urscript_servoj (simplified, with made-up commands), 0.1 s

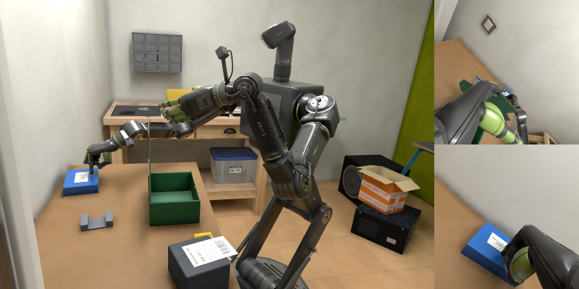R joints 43 35 -35 81 13 -57 43, 671 -323 55, 32 -8 -94, 92 -23 33, 0, tips 21 44 80, 17 49 125, 6 44 75, -10 40 66, -22 39 60. L joints 56 21 -13 110 71 -85 99, 499 46 391, -8 -99 -14, -91 1 41, 96, tips 15 12 123, 21 -106 124, 4 -106 125, -13 -107 122, -28 -104 102. Torso joints 446. Base. Camera 929 815 547, -57 -76 -32, -81 58 5
right: servoj([0.7420, 0.6110, -0.6076, 1.4061, 0.2255, -0.9971, 0.7537])
right: rq_move(255)
right: set_thumb([0.021, 0.044, 0.080])
right: set_index([0.017, 0.049, 0.125])
right: set_middle([0.006, 0.044, 0.075])
right: set_ring([-0.010, 0.040, 0.066])
right: set_little([-0.022, 0.039, 0.060])
left: servoj([0.9719, 0.3730, -0.2216, 1.9203, 1.2399, -1.4837, 1.7305])
left: rq_move(0)
left: set_thumb([0.015, 0.012, 0.123])
left: set_index([0.021, -0.106, 0.124])
left: set_middle([0.004, -0.106, 0.125])
left: set_ring([-0.013, -0.107, 0.122])
left: set_little([-0.028, -0.104, 0.102])
set_torso([0.446])
set_base([0.000, 0.000, 0.0000])

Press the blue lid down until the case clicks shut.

right: servoj([0.7473, 0.6144, -0.6063, 1.4129, 0.2321, -1.0086, 0.7481])
right: set_thumb([0.022, 0.044, 0.080])
right: set_index([0.017, 0.048, 0.125])
right: set_little([-0.023, 0.038, 0.061])
left: servoj([0.9710, 0.3744, -0.2206, 1.9258, 1.2402, -1.4848, 1.7333])
set_base([0.000, 0.000, -0.0003])
